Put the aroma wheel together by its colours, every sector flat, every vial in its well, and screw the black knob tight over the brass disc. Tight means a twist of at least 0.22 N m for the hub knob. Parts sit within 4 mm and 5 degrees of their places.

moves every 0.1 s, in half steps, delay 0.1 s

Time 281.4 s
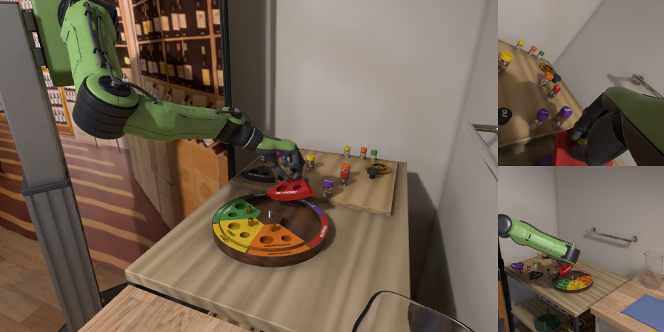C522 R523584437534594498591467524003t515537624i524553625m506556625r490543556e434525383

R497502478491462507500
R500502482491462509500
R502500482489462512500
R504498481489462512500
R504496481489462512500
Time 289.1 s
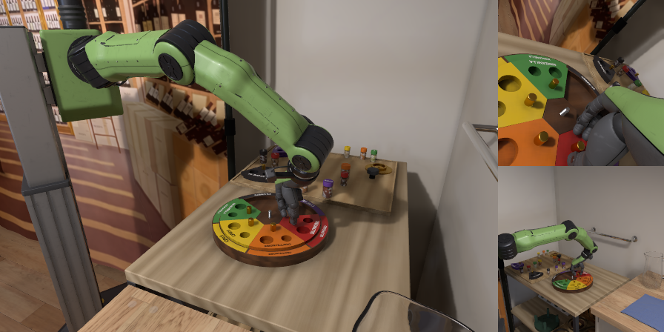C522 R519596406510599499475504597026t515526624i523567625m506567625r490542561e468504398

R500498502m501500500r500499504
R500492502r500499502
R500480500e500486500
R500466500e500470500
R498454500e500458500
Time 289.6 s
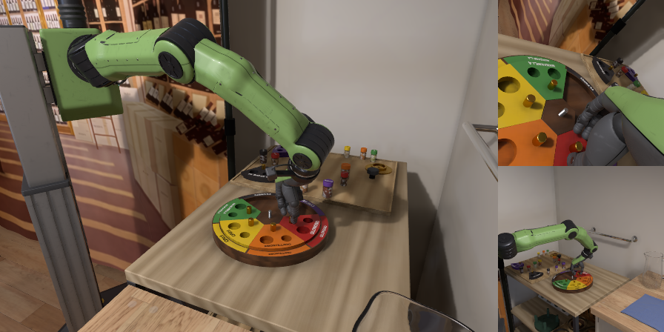C522 R519594406510600499475503597027t515526624i523567625m507567625r490540566e468503398

R498444502e500452500
R498438502500500500500e500450500
R498440502e500452500
R498450500e500454500
R496452501e500454500
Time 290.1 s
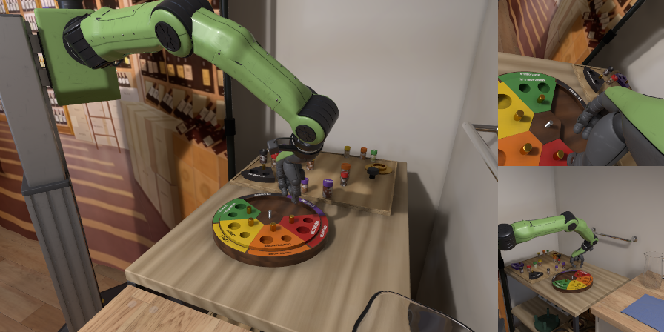C522 R519580406509600500475502597027t515526624i523567625m507567625r490540566e468491398

R496450501e500454500
R496450501e500454500
R498450500e500454500
R498452500e500454500
R498454500e500454500
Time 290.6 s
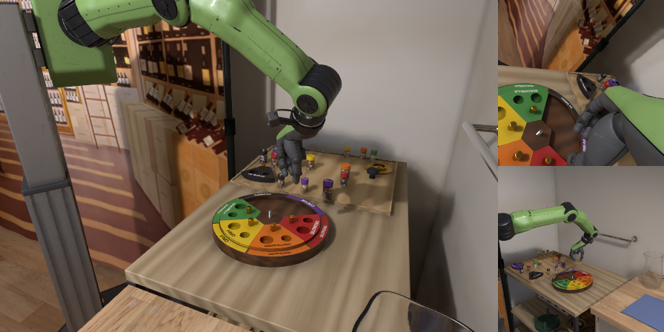C522 R519568406509600500475502597027t515526624i523567625m507567625r490540566e468478398

R496460503e500454500
R496472503e500466498
hold
hold
hold
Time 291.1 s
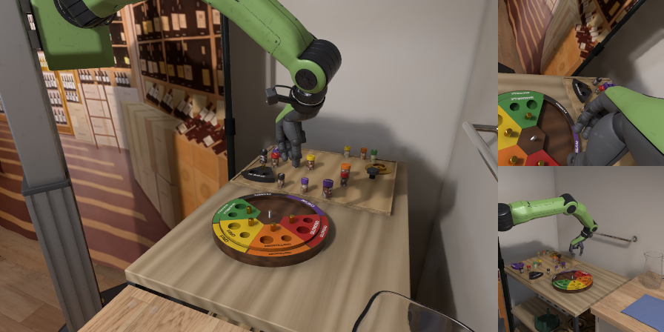C522 R519559406510600500475503597027t515526624i523567625m507567625r490540566e468469398

hold
hold
R503502510505502493500
R505508522512506484500
R504512530517512480500
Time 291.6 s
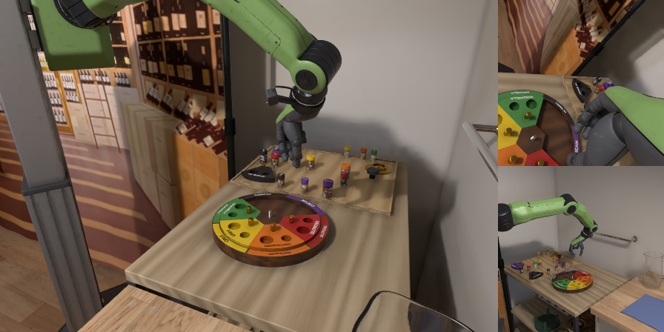C522 R519560407511599500475502597027t515526624i523567625m507567625r490540566e468469397

R505510536523514477500
R505508540525516476500
R506510544525518476500
R506512546525520478500
R508512547525520478500
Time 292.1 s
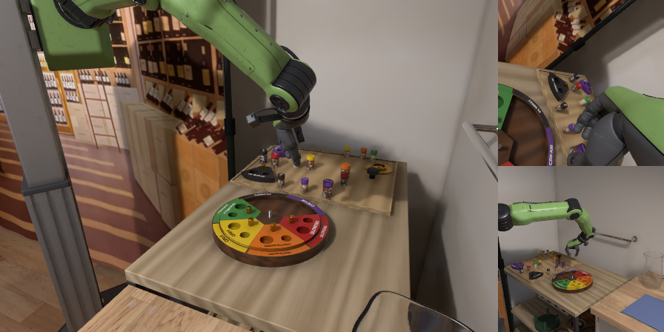C522 R521562417531594516487488598027t515526624i523567625m507567625r490540566e458474387

R508512547526522480500
R509512549526522480500
R509514551526524482500
R511514553524526485500
R511516555525526489500
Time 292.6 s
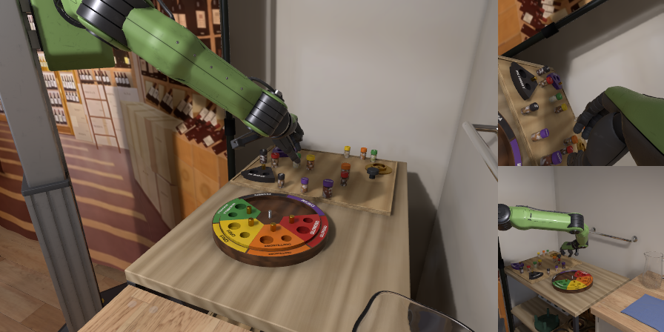C522 R524565430551582527502467594027t515526624i523567625m507567625r490540566e445491380

R512516559525528489500
R512516561525528491500
R512516563523528493500
R515518565524530497500
R517518568522530499500
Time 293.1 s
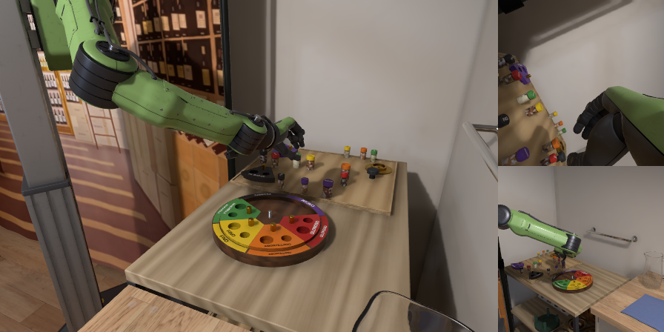C522 R528569444565570529521447582027t515526624i523567625m507567625r490540566e435514383

R518518572523530503500
R519520578521530505500
R519520582519530510500
R520520588518530514500
R521522594517528518500
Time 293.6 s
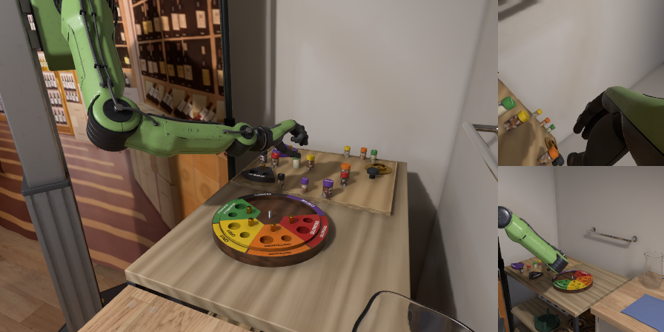C522 R533574463570567524543434561027t515526624i523567625m507567625r490540566e429538400

R523524598515526522500
R522524602512524527500
R522522606508520531500
R519522608503516534500
R517520609499510536500
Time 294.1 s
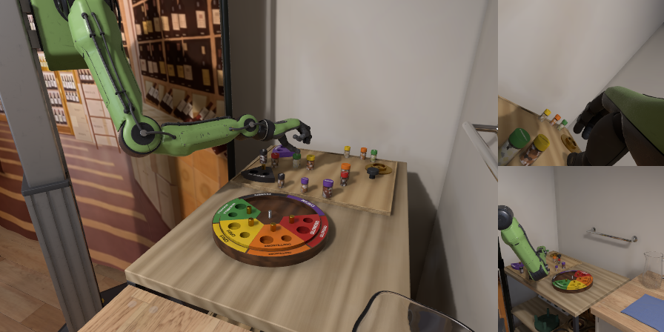C522 R538580488559579517568439541027t515526624i523567625m507567625r490540566e431553431

R512520605497506537500
R510520602495502537500
R505518598491498536500
R501514595489494536500
R496510589486490534500
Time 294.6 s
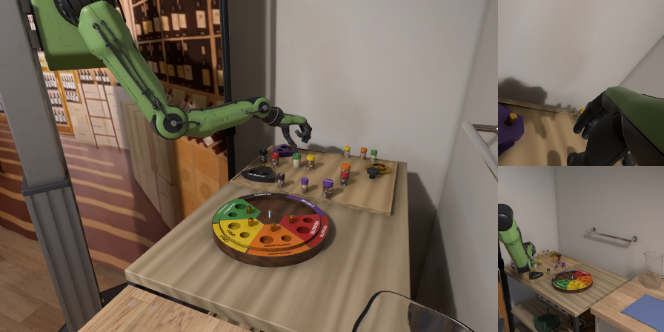C522 R540586515532594512585466539027t515526624i523568625m507567625r490540566e442551461

R491508584486490532500
R489504572488488528500
R488502558491490521500
R489500542492492517500
R490500530494494513500
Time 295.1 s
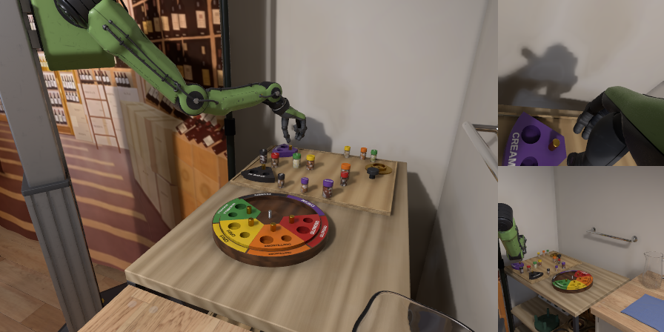C522 R538588534506600503587494550027t515526624i523568625m507567625r490540566e453538480

R496498517
hold
hold
hold
R500514500
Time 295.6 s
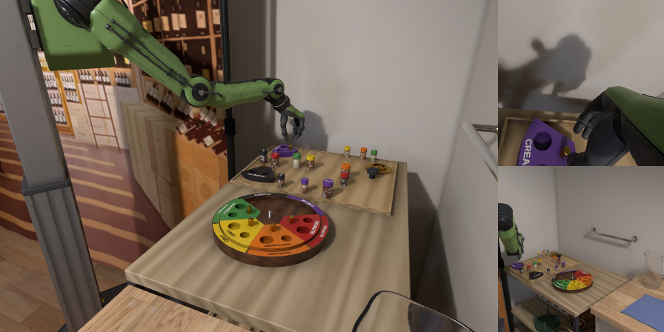C522 R536588538500600500585500552027t515526624i523568625m507567625r490540566e455534484

R500528500
R500536500
R500536500
R500532498
R500524498
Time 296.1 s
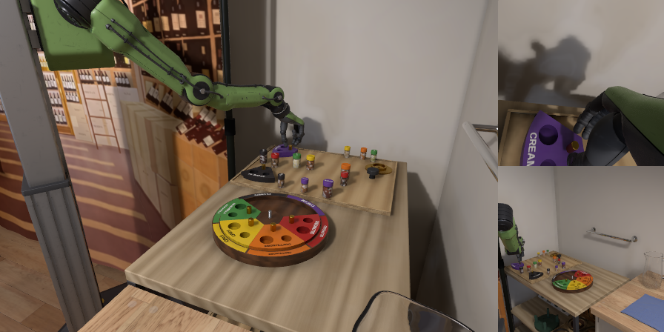C522 R536595538500600500585500552027t515526624i523568625m507567625r490540566e456533484

R500512500
hold
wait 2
Rt500505500i501495500m500496500
hold
Rt500505500i500495500m500496500
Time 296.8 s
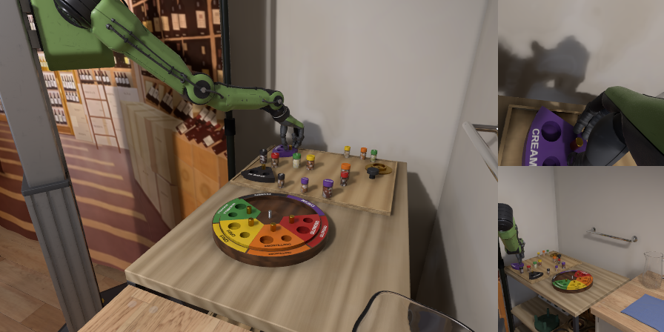C522 R536598538500600500585500552025t515527624i524566625m507566625r490540566e457532485

Rt500504500i500495500m500496500
Rt500504500i500495500m500496500
Rt500504500i500495500m500495500
Rt500504500i500495500m500495500
Rt500505500i500494500m500495500
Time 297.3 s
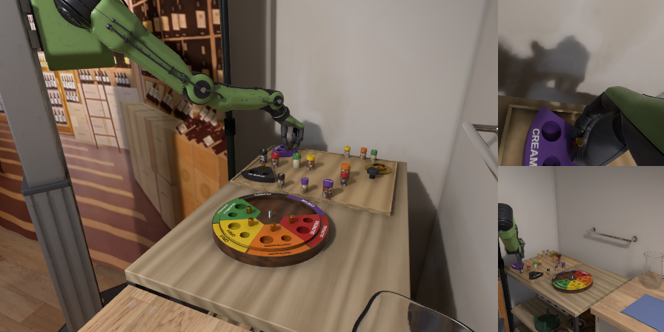C522 R536598538500600500585500552010t515534624i524558626m507559625r490540566e457532485

Rt500499500i499500500m500495500
Rt500502499i499497499m500499500
Rt501508497i499495498m499498498r500500499
Rt501513496i499494498m499498498r500500497
Rt501511497
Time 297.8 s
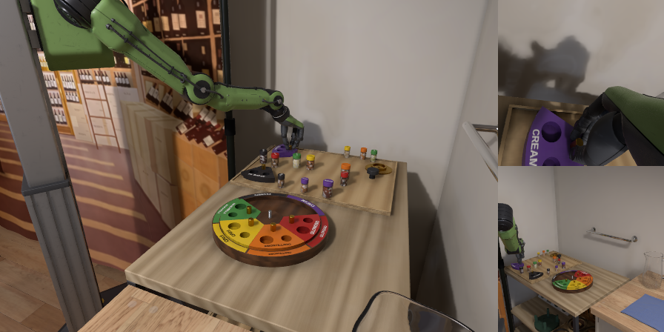C522 R536598538500600500585500552006t515534625i524556626m506555625r490540565e457532485

Rm500497499r500500497
Ri498494498r500500497
Rt501510497
Rr500500497
Ri499493498
